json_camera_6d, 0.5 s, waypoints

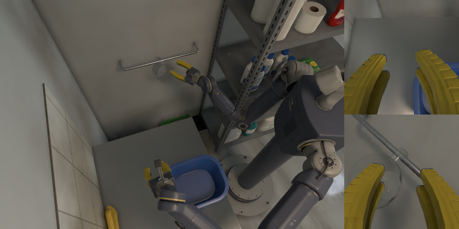R 18 -290 1490, -81 -49 33, 52 -85 2, 51. L -71 229 1011, -29 -23 93, 91 -37 19, 41. Camera 1297, 1 -50 -87
{"right": {"position": [0.018, -0.290, 1.490], "rotation": [-0.276, -0.187, -0.943, 0.520, -0.854, 0.017], "gripper": 0.051}, "left": {"position": [-0.071, 0.229, 1.011], "rotation": [-0.297, -0.899, -0.321, 0.909, -0.370, 0.193], "gripper": 0.041}}

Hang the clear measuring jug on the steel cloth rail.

{"right": {"position": [0.068, -0.258, 1.449], "rotation": [-0.276, -0.188, -0.943, 0.521, -0.853, 0.018], "gripper": 0.110}, "left": {"position": [-0.071, 0.229, 1.011], "rotation": [-0.297, -0.899, -0.322, 0.909, -0.370, 0.193], "gripper": 0.040}}
